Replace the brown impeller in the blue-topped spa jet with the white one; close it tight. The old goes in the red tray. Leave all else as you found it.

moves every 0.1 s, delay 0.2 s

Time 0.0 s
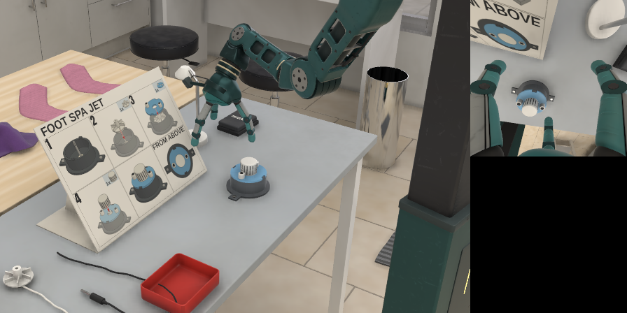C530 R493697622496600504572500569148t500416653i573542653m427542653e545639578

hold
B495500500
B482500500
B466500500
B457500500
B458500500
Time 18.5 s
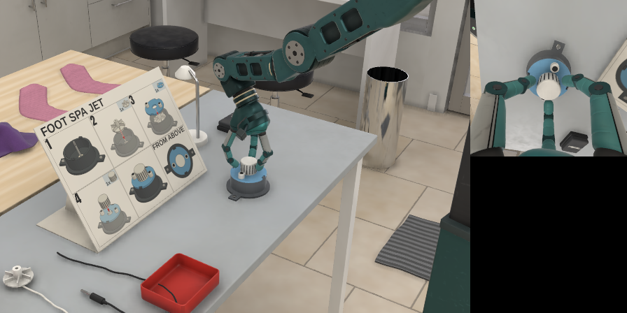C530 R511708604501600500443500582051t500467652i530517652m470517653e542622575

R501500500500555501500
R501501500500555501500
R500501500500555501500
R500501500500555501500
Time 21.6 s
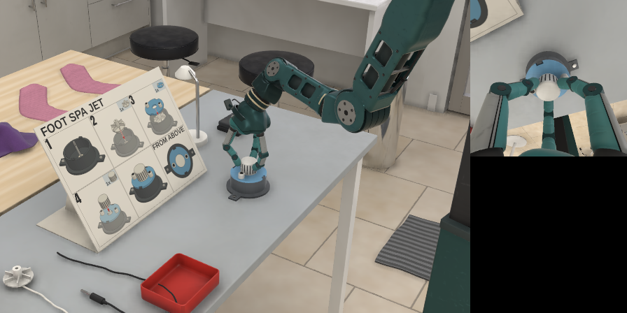C530 R511708604500600501598500522036t500473652i521512652m477513652e566645554

R501500500500447500500t500521490i474485485m528484484
R501499500499445499500t500524489i472484483m531483482
R501499500500445499500t500525488i470483481m532482480
R501499500500445499500m532483481
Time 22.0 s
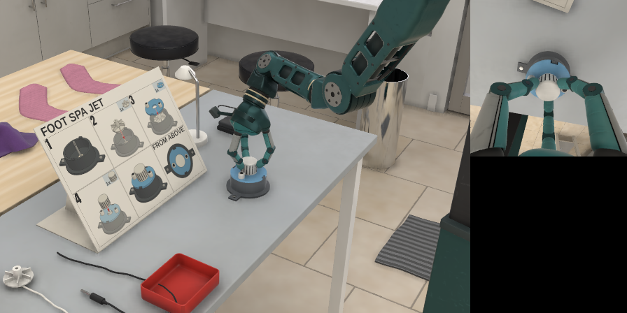C530 R511708604500600501556500583035t500473652i521512652m477513652e558637565

R501499501500445499500m532483481
R501499501500445499500
R501499501500445499500
R501499501500444499500
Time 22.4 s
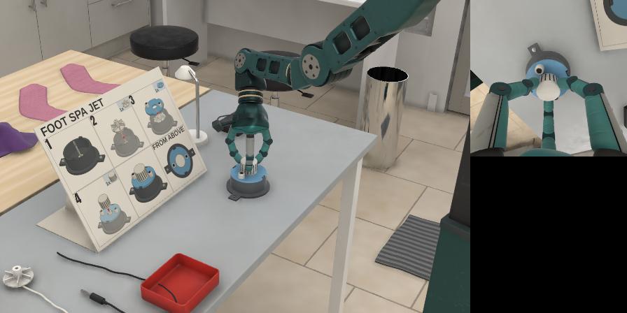C530 R511708604499600500478500597035t500474652i521512652m477513652e547626573

R501499501500444500500
R501499501501445500500
R501499501501445500500i470483481m531483481
R500499501501445500500m531483481
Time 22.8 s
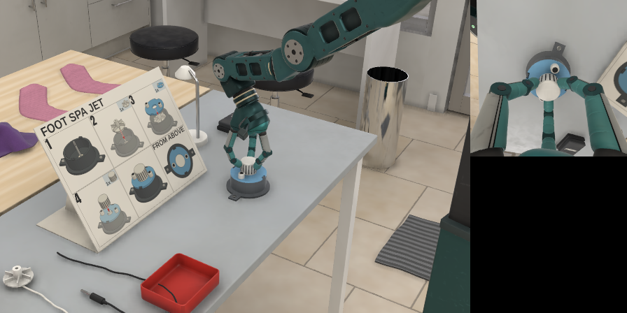C530 R511708604499600499413500549035t500474652i522512652m477513652e540623571

R500499501501445500500m532483481
R500499501501445500500m532484481
R500499501501445500500m532484481
R500499501501444500500m532484481
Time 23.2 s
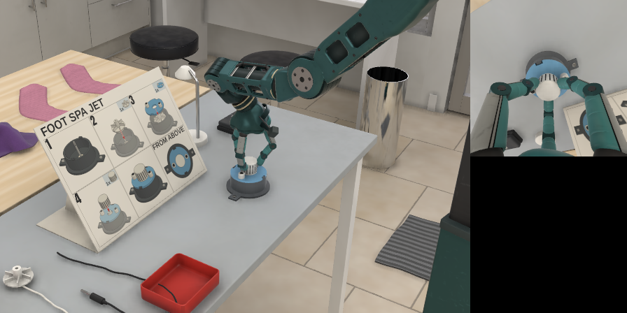C530 R511708603500600499405499470035t500474652i522512652m477513652e545634559

R500499501501445500500m532484481
R500499501501445500500m532484481
R500499501500445501500m532484481
R500499501500445501500m532484481
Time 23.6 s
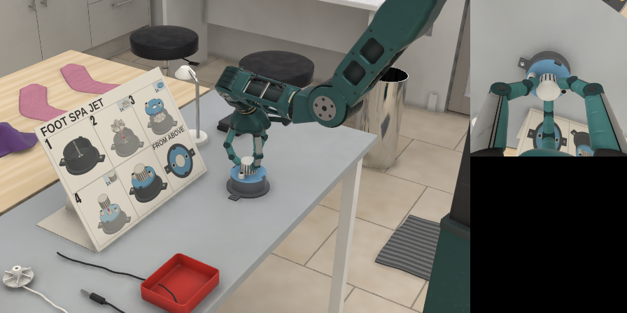C530 R511708603501600500457500410035t500474652i521512652m477513652e556643548

R500499501501449501500m532484481
R500499501501457501500m532484481
R499499501501471500500m532484481
R499499501501487500500m533484481
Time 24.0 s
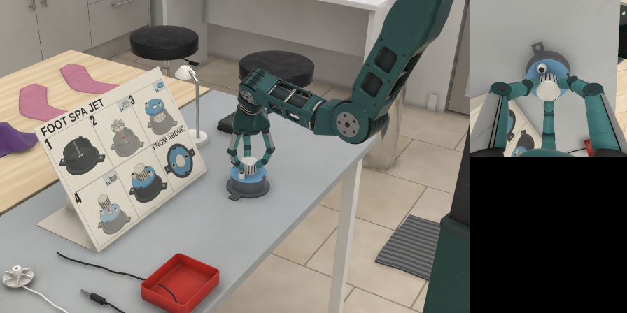C530 R511708604500600500529500404035t500474652i521512652m477513652e566648543

R499499501500497501500m533484481
Rm533484481
Rm533484480
R499499501500500500500t500513495i484491492m518492492
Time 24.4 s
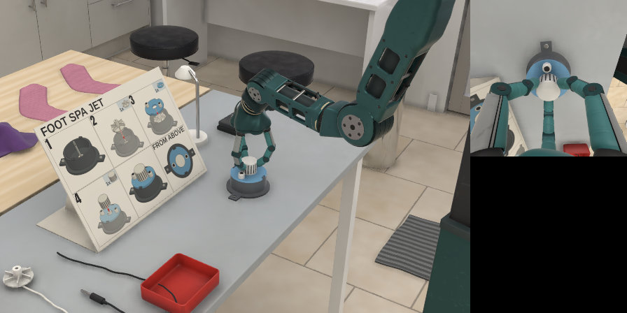C530 R511708604500600500541500409035t500474652i521512652m477513652e567648543

Rt500499500i499500500m501500500
Ri501500500m499500500
Rt500498500i501501500m499501500
Rt500498500i501500500m499501500
Rt500497500i501501500m498501500
Rt500496500i504502499m496503499
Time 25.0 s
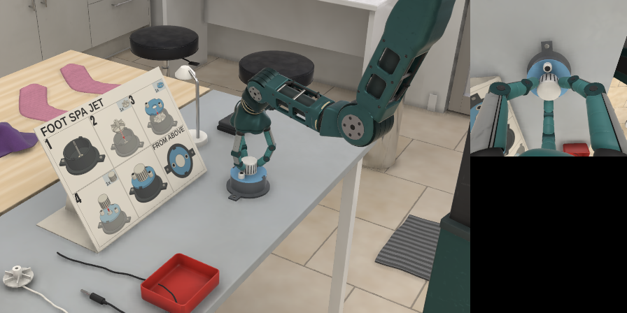C530 R511707604499600500541501409040t500472652i525514653m475515653e567648543

Rt500496500i505503499
Ri504502500
hold
R501500499500508500500
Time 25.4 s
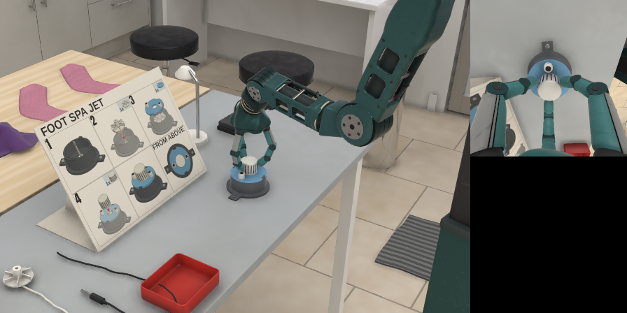C530 R511707604500600500541501409049t500467652i528516652m471517652e567648543

R501500499500522500500
R500500500499536500500
R499500500499547500500
R499500500500553499500
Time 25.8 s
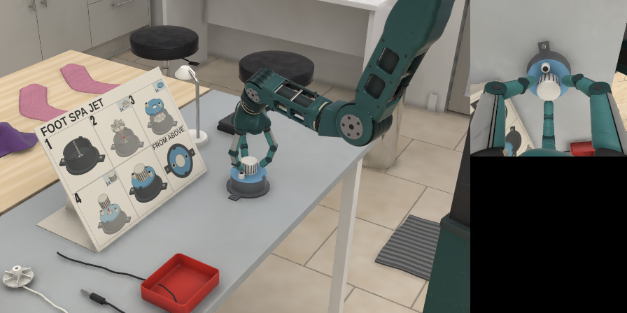C530 R511708604499600500520500402051t500467652i530517652m470517652e564647544

R499500500500555499500
R499500501500555499500
R500500500500555500500
R500499500500555500500
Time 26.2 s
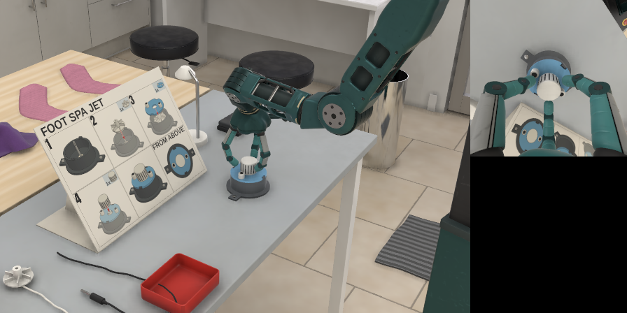C530 R511708604499600500445500416051t500467652i530517652m470517652e553641551

R500499500499555500500
R500499501499555500500
R500500501499556500500
R500500500499555500500
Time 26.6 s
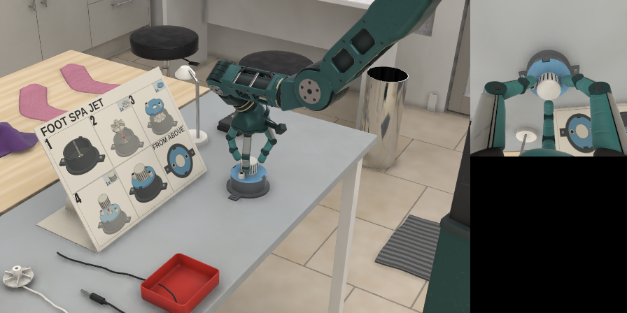C530 R511708604499600501401499483051t500467652i530517652m470517652e543631562

R501499500499555500500
R501499501499556500500
R500500501499556500500
R500500500500555501500
